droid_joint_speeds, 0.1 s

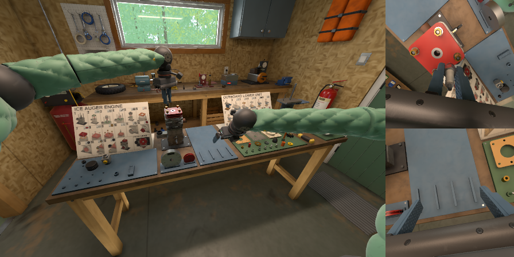R joints 114 73 -113 136 -119 70 -111, 648 -337 126, 57 -1 -82, -1 -100 0, 106. L joints 108 16 -93 78 -73 96 102, 844 -71 295, -1 0 -100, -63 77 1, 20. Torso joints 524. Base. Camera 149 -28 518, 83 -22 -50, -26 -97 0

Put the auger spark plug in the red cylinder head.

[0.00, -0.01, 0.00, 0.00, 0.00, 0.00, 0.00, 0.04, -0.06, -0.15, -0.07, -0.18, -0.03, -0.09, 0.47, 0.91, 0.000, 0.000, 0.000, 0.00]
